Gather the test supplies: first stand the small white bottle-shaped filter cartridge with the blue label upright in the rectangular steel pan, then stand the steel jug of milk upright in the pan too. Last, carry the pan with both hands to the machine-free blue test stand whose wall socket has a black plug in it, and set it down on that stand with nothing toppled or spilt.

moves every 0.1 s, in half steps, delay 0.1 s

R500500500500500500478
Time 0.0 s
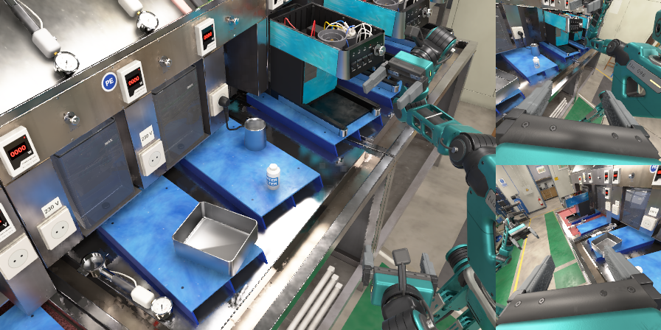C541 R571652488427534441439506579094e613702549 L561680391519533593598501480094e599711315

R494506502500502500500
R488516507501506497500
R476534514501512493500
R463550519503516490500
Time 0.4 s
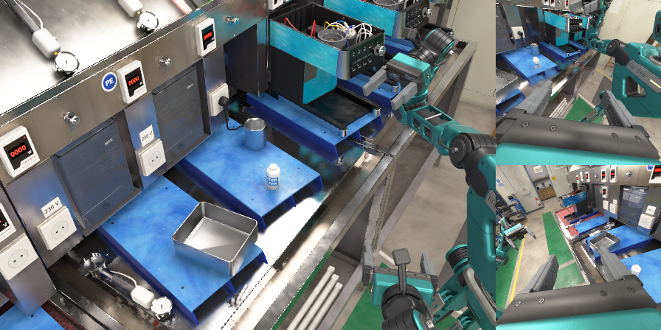C541 R568656489425536445443507582072e613704548 L561680391519533593598501480094e599711315

R452566526506522487500
R445578531505526485500
R442582532505528485500
R441582535505528485500
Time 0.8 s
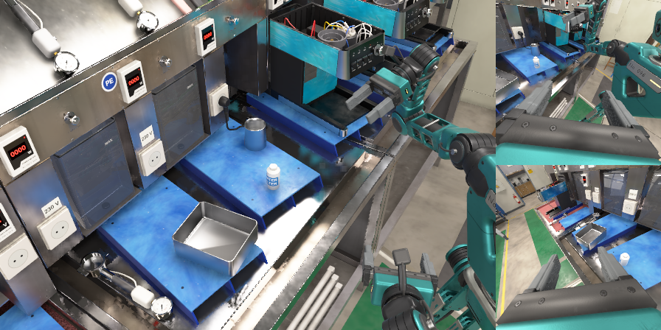C541 R556672496420545460460509591072e614714546 L561680391519533593598501480094e599711315

R442582534507528484500
R442584534507528484500
R442582534505528485500
R442582534505528485500e522504502
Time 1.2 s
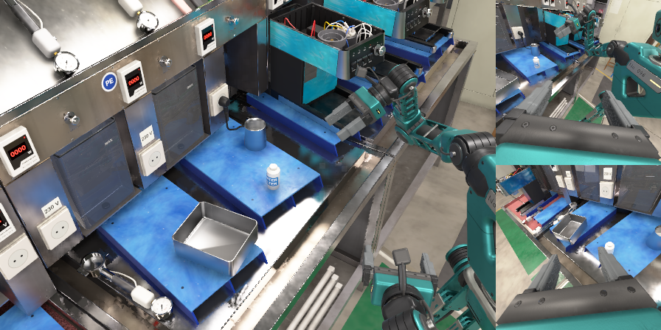C541 R543690503420556479480508598072e618720544 L561680391519533593598501480094e599711315

R442582534507528484500
R444582533507528484500
R444582533505528485500
R444580533506528487500
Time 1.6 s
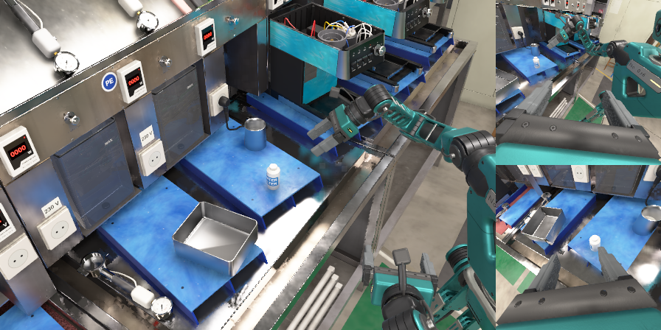C541 R531709510425566498502505600072e620717546 L561680391519533593598501480094e599711315

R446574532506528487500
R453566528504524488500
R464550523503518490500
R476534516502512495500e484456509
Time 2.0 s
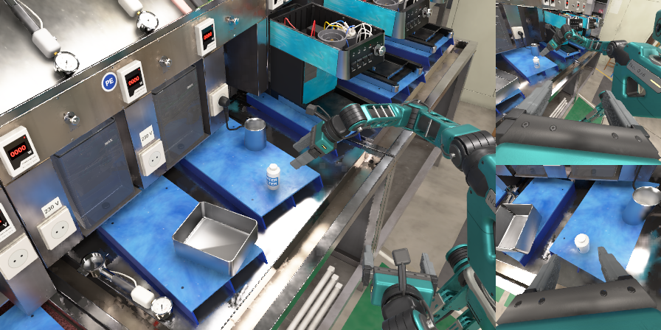C541 R522723516432572512518501598072e617710548 L561680391519533593598501480094e599711315

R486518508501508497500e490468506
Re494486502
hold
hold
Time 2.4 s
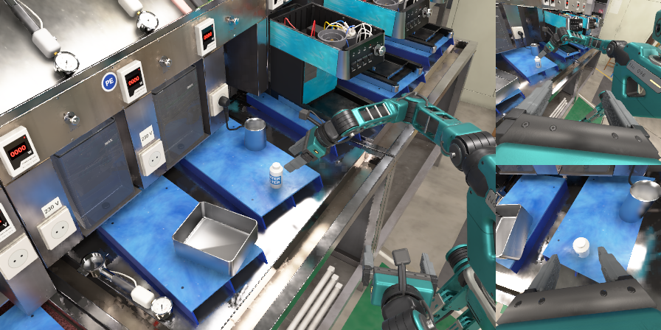C541 R519726517434573516523500597072e615703549 L561680391519533593598501480094e599711315

hold
hold
R509508512
R518518523
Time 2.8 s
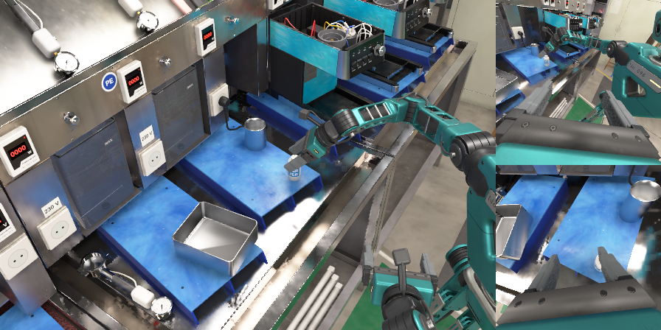C541 R520726518434573516523500597072e616706549 L561680391519533593598501480094e599711315

R517538536
R507554545
R484558536
R467572520
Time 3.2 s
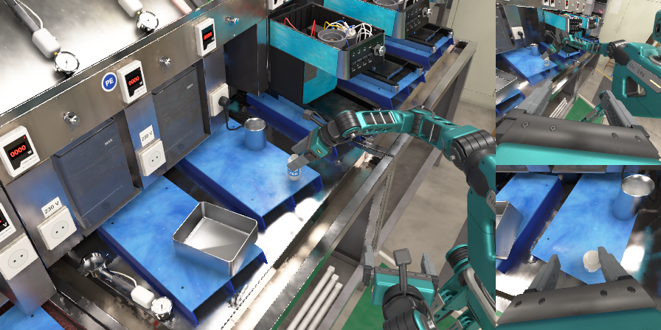C541 R521735526433573516523499597072e622716546 L562679391519533593598501480094e599711315

R458554513
R474524504
R487508501
hold
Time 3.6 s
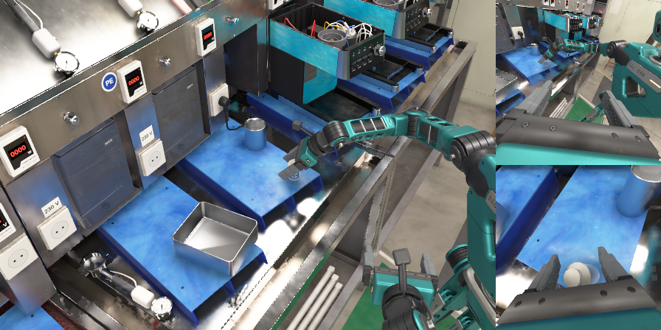C541 R515743528434573516523500597072e619716546 L561680391519533593598501480094e599711315

hold
R500498500500500500465
R500500500
hold
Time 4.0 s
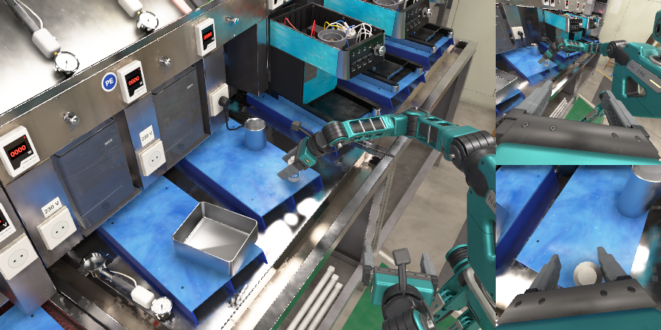C541 R515743528434573516523500597060e619716546 L561680391519533593598501480094e599711315

R499502498
hold
hold
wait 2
R500486500500500500490
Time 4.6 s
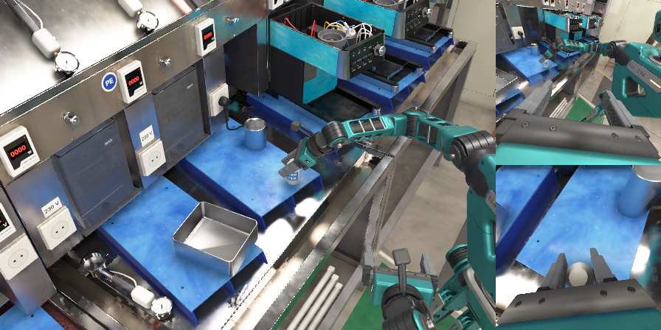C541 R515743527434573516523500597044e618716546 L561680391519533593598501480094e599711315

R497466499
R485440484
R472428473500498500500
R464440465e442482491
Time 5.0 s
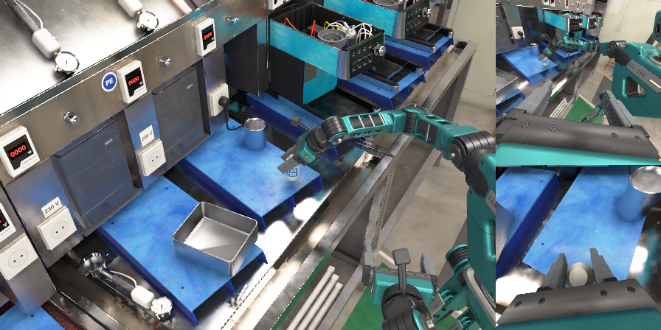C541 R512734525434573516523500597044e612709547 L561680391519533593598501480094e599711315

R460460460e438518473
R457470457
R449472447501498502500
R435472434501496502500
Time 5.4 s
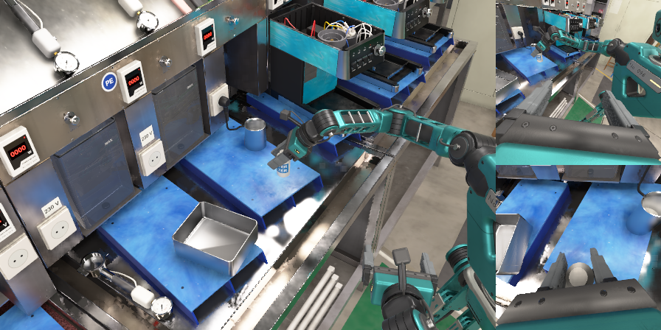C541 R505726518434574515523500597044e602712542 L561679392519533593598501480094e599711315

R426474424
R423480421
R423486421499498503500
R422494419499496503500
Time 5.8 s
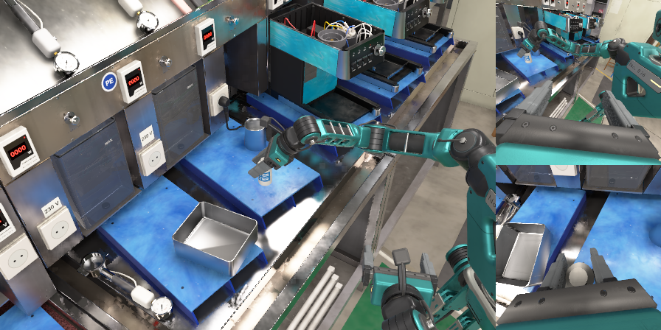C541 R488721500434573514521500598044e578716522 L561680391519533593598501480094e599711315

R422500419500496500500
R424502418500496500500e441468429
R423504421e450450440
R422504424499498503500e453446431
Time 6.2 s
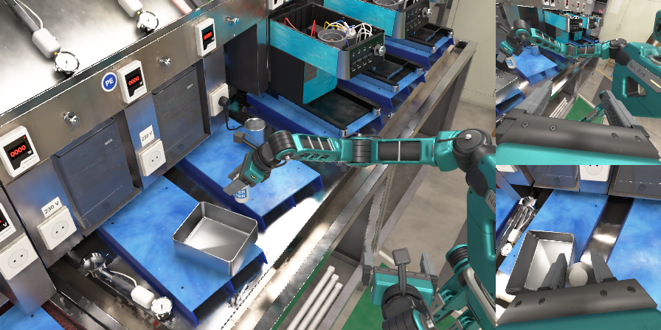C541 R471721482434574513518499598044e564709506 L561680391519533593598501480094e599711315

R425504425e457446420
R429504425498498501500e464442411
R442502441498498501500e475450415
R461502462e487466434
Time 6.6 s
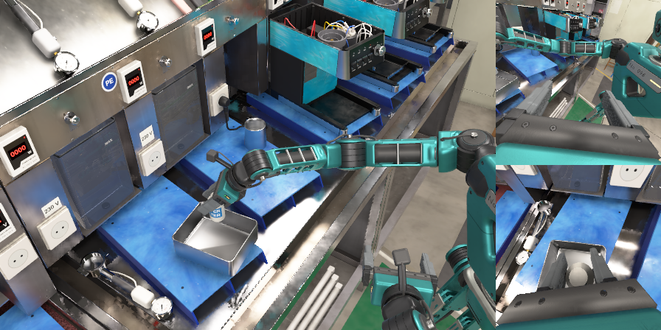C541 R455722466433573512516499599044e556697487 L561680391519533593598501480094e599711315

R479504480
hold
hold
hold
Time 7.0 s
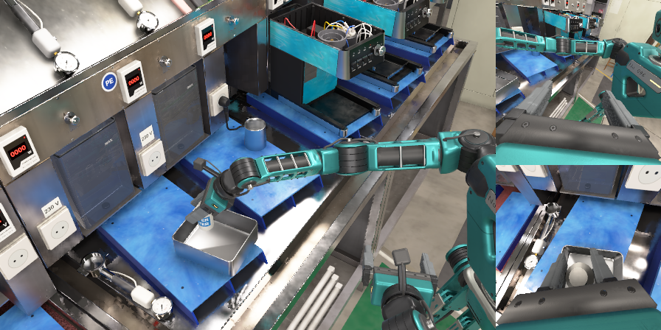C541 R451722462433573511516500599044e555695482 L561680391519533593598501480094e599711315

R500502500
R500504500
R500516500
R498534501500498500500
